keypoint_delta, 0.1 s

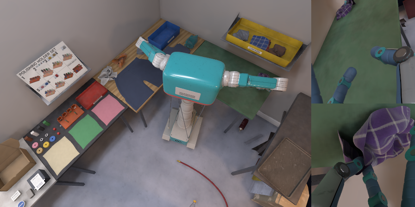R 917 1479 901, 50 76 41, 59 -65 47, 0, tips 0 -6 126, 83 0 119, 0 6 128, -85 0 118. L 203 1368 1083, 91 32 -28, -25 -13 -96, 32, tips 0 23 123, 95 0 109, 0 -23 124, -95 0 110. Base. Camera 2350, -7 89 45, 100 8 0

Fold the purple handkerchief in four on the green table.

R485486496489508496489510497t500522486i503500498m500468479r500500500 L500500500499499496501501505t500500500i501500499m500500500r499500499 B500500500
